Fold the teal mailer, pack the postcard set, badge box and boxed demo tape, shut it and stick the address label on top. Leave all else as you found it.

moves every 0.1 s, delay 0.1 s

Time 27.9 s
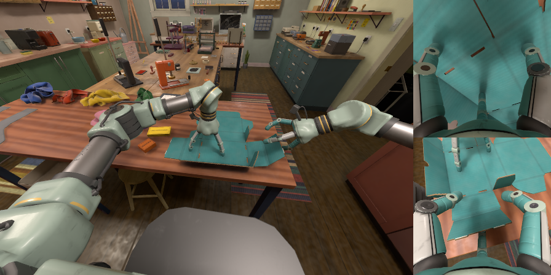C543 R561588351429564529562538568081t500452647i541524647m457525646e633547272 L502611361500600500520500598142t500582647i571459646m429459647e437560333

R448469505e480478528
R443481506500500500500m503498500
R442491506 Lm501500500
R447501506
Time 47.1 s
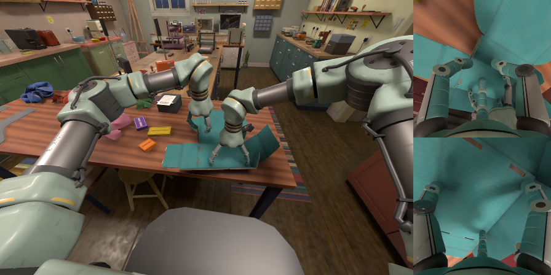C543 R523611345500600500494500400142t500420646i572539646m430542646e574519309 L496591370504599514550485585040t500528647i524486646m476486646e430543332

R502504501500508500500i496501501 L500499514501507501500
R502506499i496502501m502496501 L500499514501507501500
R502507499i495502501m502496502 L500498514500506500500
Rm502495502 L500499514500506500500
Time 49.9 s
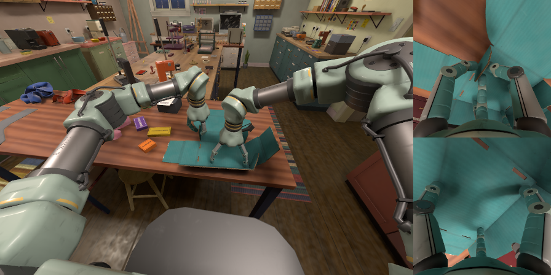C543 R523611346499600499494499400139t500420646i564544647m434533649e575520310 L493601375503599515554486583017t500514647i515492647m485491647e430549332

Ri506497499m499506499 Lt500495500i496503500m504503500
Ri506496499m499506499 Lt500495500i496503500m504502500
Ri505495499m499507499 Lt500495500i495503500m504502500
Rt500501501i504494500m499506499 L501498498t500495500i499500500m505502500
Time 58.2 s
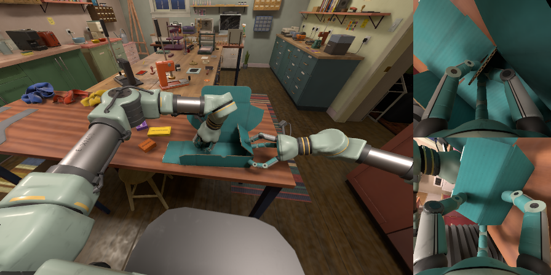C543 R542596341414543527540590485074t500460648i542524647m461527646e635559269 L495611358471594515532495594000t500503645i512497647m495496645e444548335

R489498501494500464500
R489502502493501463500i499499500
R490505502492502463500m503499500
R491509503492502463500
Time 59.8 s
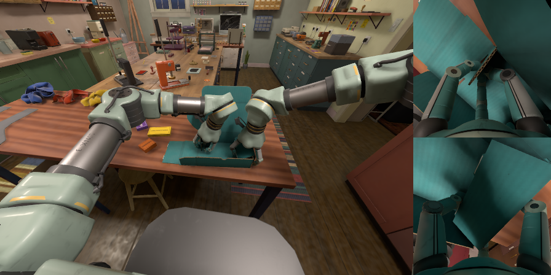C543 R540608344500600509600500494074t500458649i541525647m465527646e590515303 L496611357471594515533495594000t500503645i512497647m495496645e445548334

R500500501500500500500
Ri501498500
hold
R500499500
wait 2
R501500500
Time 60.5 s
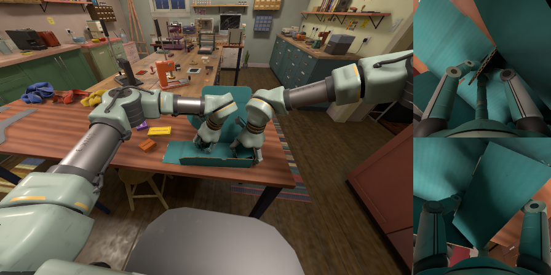C543 R541608344500600509600500494074t500458649i541525647m465527646e590515303 L496611357471594515533495594000t500503645i512497647m495496645e445548334

hold
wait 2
R501499498499500500500t500506498m504491500
R502499497498500500500m507489500
R504500495t500505498m508490500
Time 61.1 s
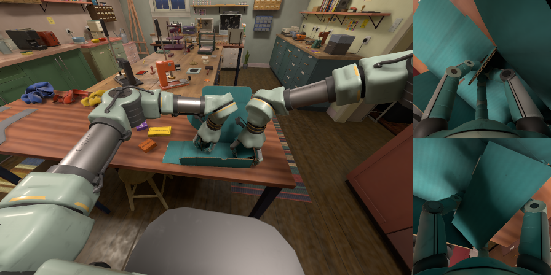C543 R541608344500600508600500494071t500459648i542524647m466524646e590515303 L496611357471594515533495594000t500503645i512497647m495496645e445548334

R505500493t500503499m509491500
R505500491t500502499m510491500
R505499491t500502499m510491499
R506499492500499501500t500501499m511491499
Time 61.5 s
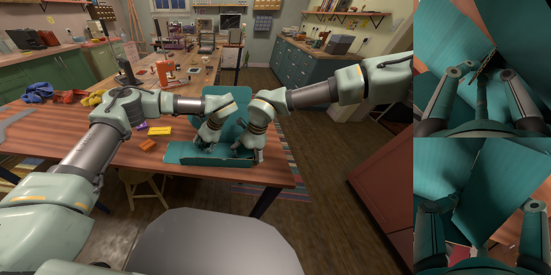C543 R542608342501600507600500493070t500453648i542524647m472519647e591515302 L496611357471594515533495594000t500503645i512497647m495496645e445547334

R506499494500499503500t500500499m511491499
R506499495500499507500t500500499m510491499
R505499497501499511500t500513499i486493498m510491494
R505499498501499515500t500527496i473485493m520486485
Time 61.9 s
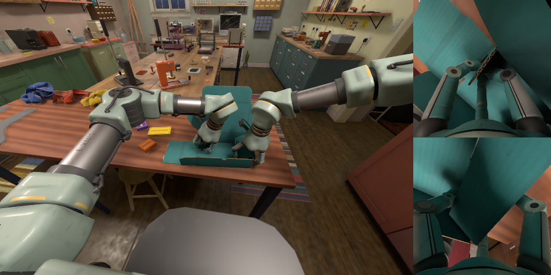C543 R544608340496600507600504494067t500444646i541523646m483512648e597516299 L496611357471594515533495594000t500503645i512497647m495496645e445547334

R505498499501499516500t500537492i466480486m527481477
R505497499501499516500t500533492i476486489m522481481 L497511500
R501496500501499515500t500526492i482490492m520481485
R499497501501499510500t500521493m516484490
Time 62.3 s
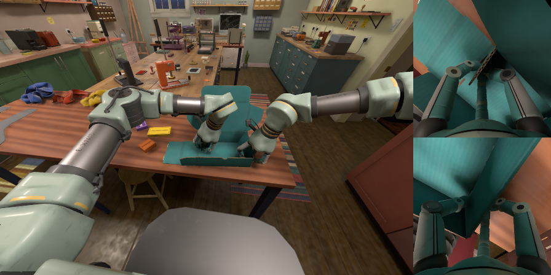C543 R545609339480598508598520495019t500468643i513507637m500507637e606521296 L496611357471594515533495594000t500503645i512497647m495496645e444548334

Rt500521492i487493494m517483488
Rt500523491i485492492m518482485
Rt500524490i483491490m519481483
Rm520480482
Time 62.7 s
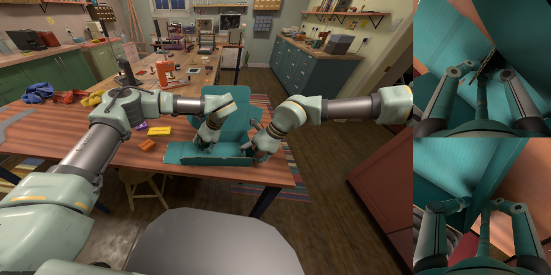C543 R545608340472596509596528496018t500471645i513507640m503506640e611524293 L496611358471594515533495594000t500503645i512497647m494496645e444548335

Rt500524489i481490489m521480481
R497500501500499503500
R497501501500499507500t500525488
R498501501501498510500i480489487m521480480
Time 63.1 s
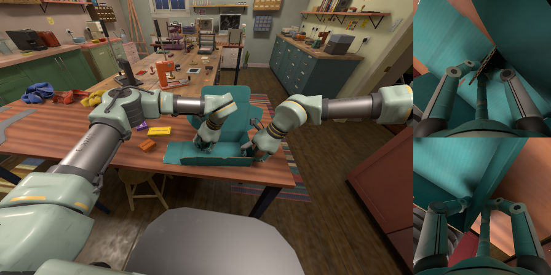C543 R545608340472596509596529495018t500472646i513507641m504506641e611524293 L496611358471594515533495594000t500503645i512497647m494496645e444548335

R498501501501498512500
R498500501501498510500
hold
R496500502
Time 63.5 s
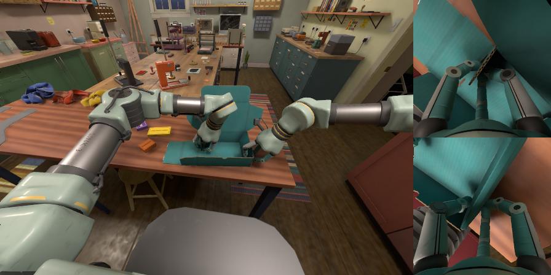C543 R545608340461592509592539496018t500472646i514506641m504506641e616530290 L496611358471594515533495594000t500503645i512497647m495496645e444548335

hold
hold
R497500505500497502500t500523489i482491489m518485483
R497499509500495502500t500514495i493497497m502495496
R496499509501496501500t500503500i506505504m481508504 Lt500476483
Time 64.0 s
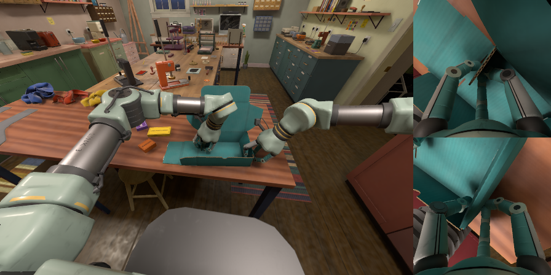C543 R545608340460591508591540497018t500472646i514506642m504506641e617530290 L496611358471594515533495594000t500504646i512497647m494496645e444548335

R495499506501498500500t500499501i512508505m473512505
R496500502500499499500t500498501m471511505
R497500500500500498500i512504503m477504503
R498499500500500497500i506502501m491499501
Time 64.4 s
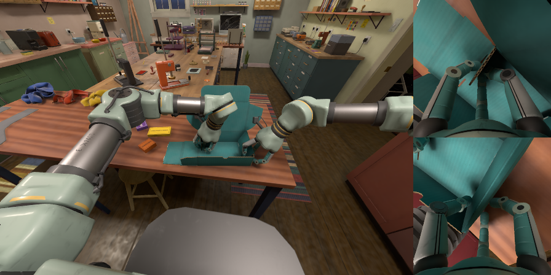C543 R545607342460591508592540500042t500470647i524514646m478517646e616530291 L496611358471594515533495594000t500504646i512497647m494496645e444548334

R498498500500500497500i501500500m499497500
Rm503498500
hold
Rt500502499m502499500
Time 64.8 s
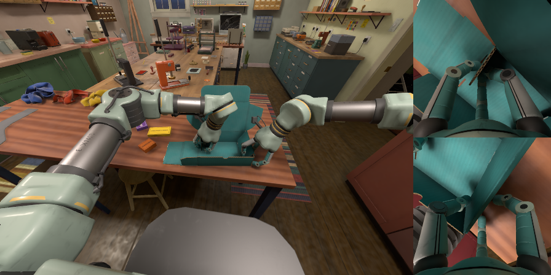C543 R544607342463592508593538500046t500469647i527515647m472516647e614529292 L496611358471594515533495594000t500504646i512497647m494496645e444548334

Ri499500500m502499500
Rm502499499
Rt500503499
hold
R498500500
Rm501498500
Rt500503499
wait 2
R499500500501500500500t500503500 L496509499498500494500t500479485i468515476m526515478
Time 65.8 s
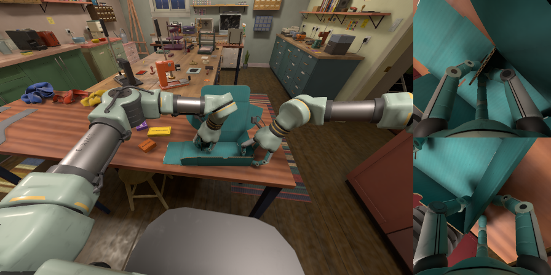C543 R544607342463592508593537500044t500470646i526515647m475516647e614529292 L496611358471594515533495594000t500504646i512497647m494496645e444548334

R500500500503499501500 L495508499499500486500t500492493i481508488m513508490
R500500501504499501500m500497500e503503498 L495507499499499480500t500508499i497498497m496498499e460531496
R500499501504499501500 L495505499499499479500t500514501i504494500m490495501
Rt500503499 L496499500499498482500t500512502i505493501m490495503
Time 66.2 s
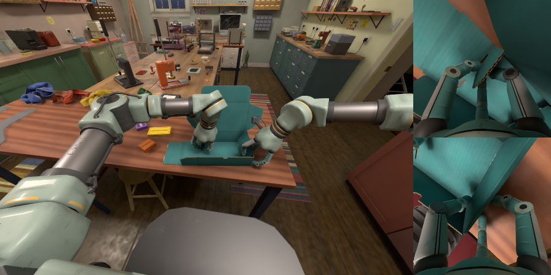C543 R544607342462592510592538503043t500470647i526515647m475515647e615529291 L495611357487598515530489595002t500508644i512497645m494496643e436552334

R500499500m501497499 L497493499500499486500t500509503i505492503m491494504
L499486495500499492500t500504501i506493503m491495504
L500479490t500501500m493496503
R500499498 L499466481i501500500m498499500
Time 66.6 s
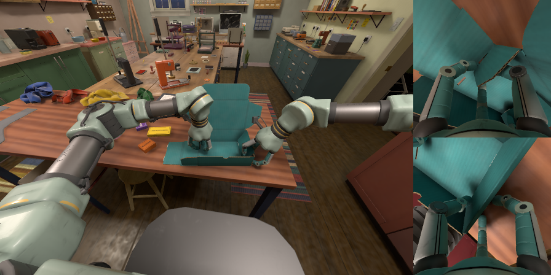C543 R545607341461592511592538503043t500471647i526515647m475515647e616529289 L495608356503599515527485595022t500519647i517489647m484491647e426558331

L497455474t500499500i499502500m501501500
Rm500496500 L498445475498496499500m502501499
L502444481496490497500
L514460492491478493500
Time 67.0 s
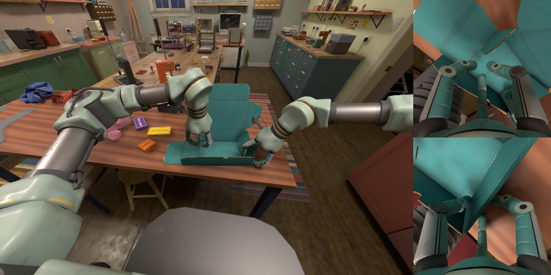C543 R545607341461592511592538503043t500471647i525515647m474515647e616529290 L495592348503599514524485596022t500518647i516490647m484491647e424549331

L525480500487467490500
Ri500499500 L532496506484460488500
Rm501497499 L534500507483457487500e527531507
L534501507483457487500e525535504
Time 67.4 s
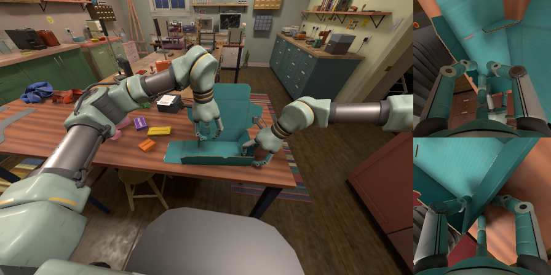C543 R545607341461592511592538503043t500470647i525515647m474514647e616529290 L506584348515599499475504597021t500518647i516491647m484491647e433550333

L534501506483457487500e524537502
L533501507484457488500e523535500
L533502507484457488500e523537498
Rm501498499 L533502506484457487500
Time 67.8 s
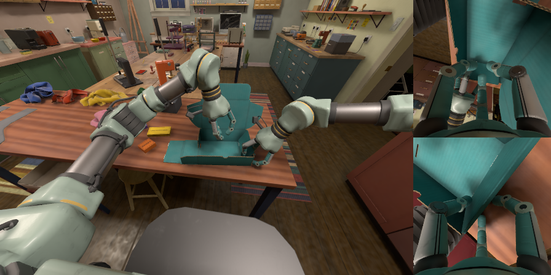C543 R545607341461592511592538503043t500470647i525515647m474514647e616529289 L517585350531595492436527572021t500518647i516491647m484491647e439559333

L534502505484457487500
L535502506484457487500e522532494
L536504507485459488500e519525494
L536509507489470491500e519517495
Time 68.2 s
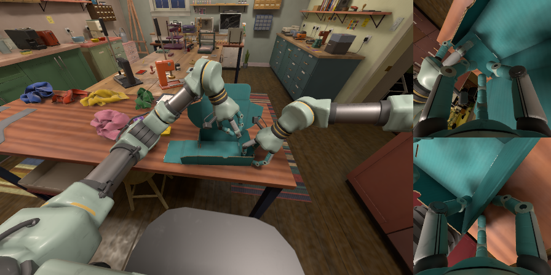C543 R545607341461592511592538503043t500470647i525515647m474514646e616529289 L531586353550587495416549522021t500518647i516491647m484491647e448573331

Ri500498500m501499500 L533513507493483495500e521510496
L522511504
L509505502500498499500
Rt500503498
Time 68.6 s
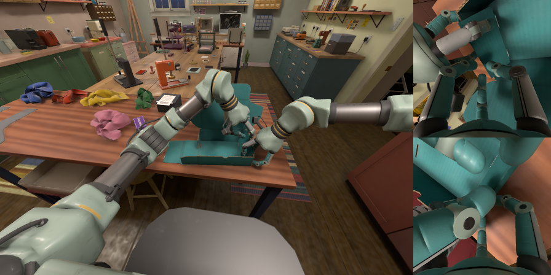C543 R544607341461592511592539503043t500470647i526515647m475514646e616529289 L542590356555583498417555499021t500518647i516491647m484491647e455577330

Ri500498499
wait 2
Rt500501500i499498500m501499500
Rt500503499i495496498m505497498 L498498499
R499498498t500507498i490494497m509495497
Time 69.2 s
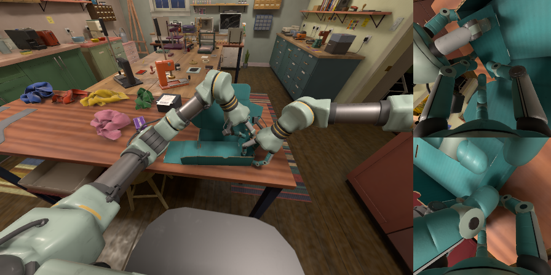C543 R545607341461592511592538503043t500470646i526515646m475514646e616529289 L542590356556583499417556499021t500518647i516491647m484491647e455578330

Ri490494496m510494496
Ri493495497
Rt500505499i498497499m502497499
Rt500504500i501499501m499499501
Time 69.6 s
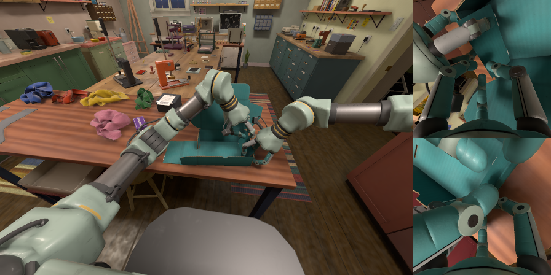C543 R545607341461592511592538503033t500471646i518513644m482512644e616529289 L542590356556583499417556499021t500518647i516491647m484491647e455578330

Rt500503499i502499501m497500501
Rt500502499i504500501m496500501 L499502499
Rt500501499i504500501m496500501 L501507499500501499500
Ri504500501 L501511499
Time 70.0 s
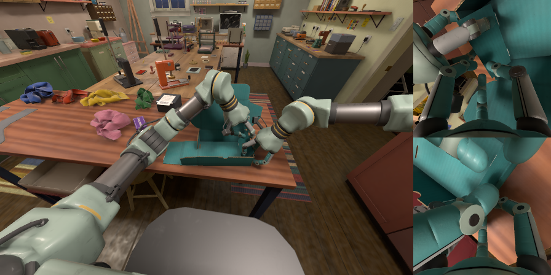C543 R545607341461592511592538503036t500470646i520513645m480513645e616529289 L542591356556583499417556499021t500518647i516491647m484491647e455578330

Rm497500501 L500512499
Rt500502500 L498510500
Ri502500501 L497509499
L497510499
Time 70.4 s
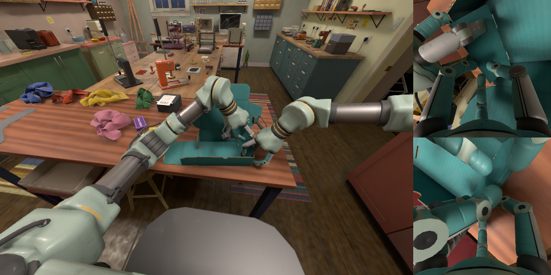C543 R545607341461592511592539503040t500469647i522514646m478514646e616529289 L542594356557582499418557500022t500518647i516489647m485489646e454581329

L497511499i499503499m500503500
Rt500501499 L498511499m500505500
hold
Li499507499m500507500
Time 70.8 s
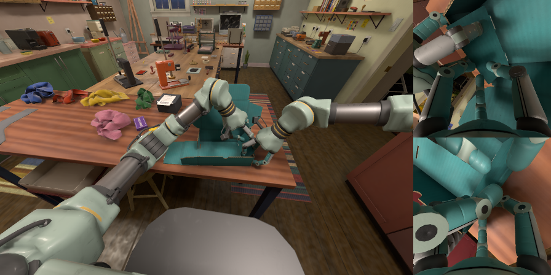C543 R545607342461592512592538503041t500469647i523514646m478514646e616529290 L541595357558582499418558501024t500518647i516486647m485486646e453582329

Rt500502500m499500500
Rt500503500i500499500m500499500 Li499508499m501508500
Ri499498500 Li499509499m501509500
L499510499i499510499m501510500
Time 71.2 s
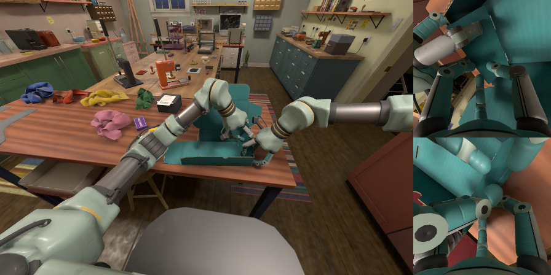C543 R545607342461592511592539503041t500469647i523514646m477514646e616529290 L541595357558581500419558501024t500518647i516486647m485486647e453582329

Ri500499499 L499511499i499511499m500511500
Rm500499500 L498512498i498512499
Rt500501499m499499500 L497514498m500512499
Ri501500500 L497515498i499513498m500513499
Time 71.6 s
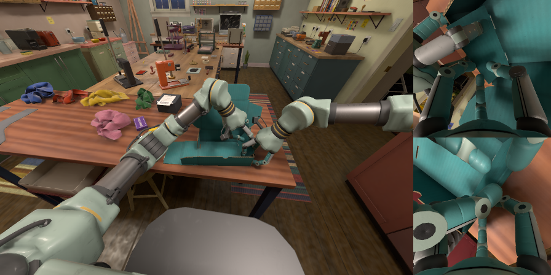C543 R545607342461592512592539503040t500469647i523514646m477514646e616529290 L541595357558581500419558501023t500518647i515487647m485486647e453583329

L498515499498499503500i499514498
Ri500499500m500499500 L498515499m500514498
Rt500505499i497498499m502498499 Li499515497m500515498
Ri496497499m504497499 Li499516497m500516498
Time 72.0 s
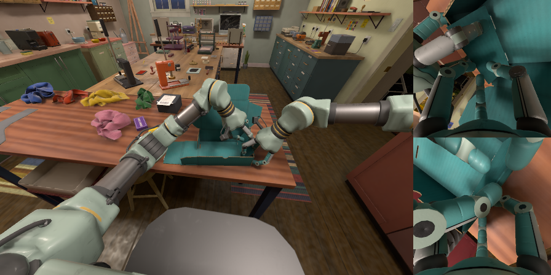C543 R545607342461592512592539503041t500468647i524514646m477514646e616529291 L541595357559581500419559501023t500518647i515487647m485486647e453583329

Rt500505499 Lm500516497
Ri498498499m502498499 Li499517497m500517497
Rt500503499i500499500m500499500 Li499518497m500518497
R499498499t500502499i501500500m499500500 Lm500518497
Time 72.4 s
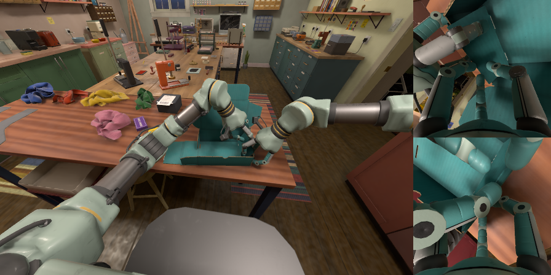C543 R545607342461592511592538503037t500470647i521513645m479513646e616529291 L541595357559581500419559501023t500518647i515487647m485487647e453583329

R499495494498502500500i502500501m498500501 L498513499i500519496m500519496
R498492488496505500500t500501500 L498511500i500519496m500519496
R497490483494509500500 L499510500i500519496m500520496
R496490482493513499500e499486495 L498509500i500519496
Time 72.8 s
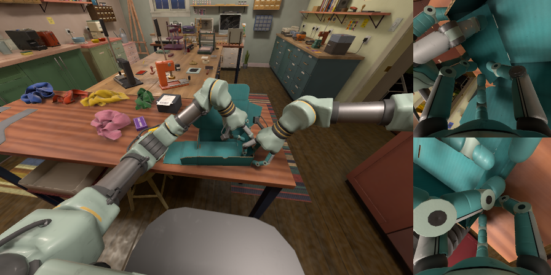C543 R544605339462592510592539499040t500469647i523513646m478514646e616528290 L542595357558581500419559501021t500518647i515490647m484490647e453583329

R495492488494518499500m499500500 L497506499
R494495495495522500500i502501500m497501500 L496504500
R494497502497524499500 L497503500i500513497
R495498504499524499500m498501500 Li501512497
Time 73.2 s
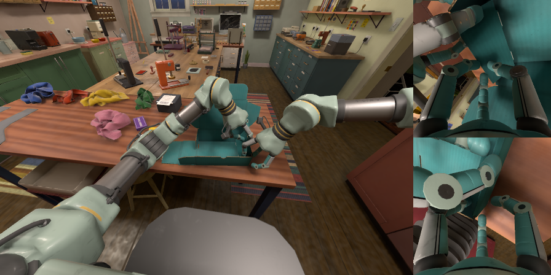C543 R543603335465593512589537474041t500470647i524514646m476514647e616523288 L542594356557582499418557500019t500521648i515497646m485496646e454581329

R496498504500520498500i501501500 Lt500496499i502510497m499511497
R496499503500514499500 Lt500495498
R497499503500508500500 Li502509498m498509498
Lt500494498i503508498m498508498
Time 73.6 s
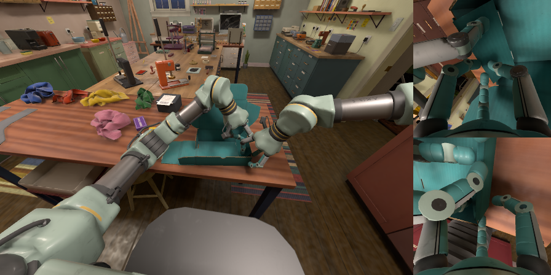C543 R542603337470593519581536454043t500470647i525515646m475515647e613520289 L542594356557582499418557500019t500521648i515498646m485497646e454581329

R499499500500501500500 Li503507498
Lt500493498i503506499m498507499
Lt500493497i503505499m497506499
R498499499 Lt500492497m497505499
